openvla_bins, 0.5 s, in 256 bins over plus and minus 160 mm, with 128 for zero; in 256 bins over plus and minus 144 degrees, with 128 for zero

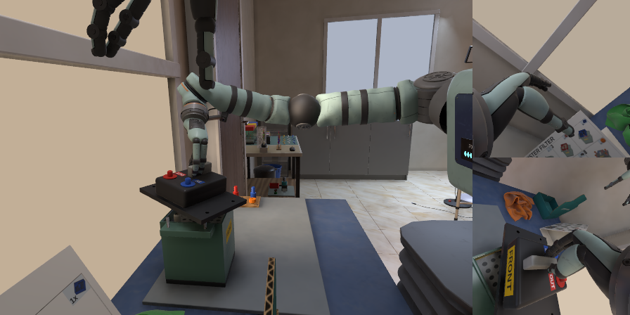R -86 27 631, -10 99 13, 18 15 -97, 4, tips -2 30 101, 19 41 103, 6 51 106. L -73 -88 262, -30 92 26, 94 33 -7, 81, tips 13 10 103, 18 -89 104, 3 -90 105. Base. Camera 413, -4 -98 -22

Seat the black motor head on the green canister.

131 128 126 128 135 130 0 129 128 127 128 126 127 128 128 127 128 128 128 128 128 128 255 128 128 128 128 128 128 128 128 128 128 128 128
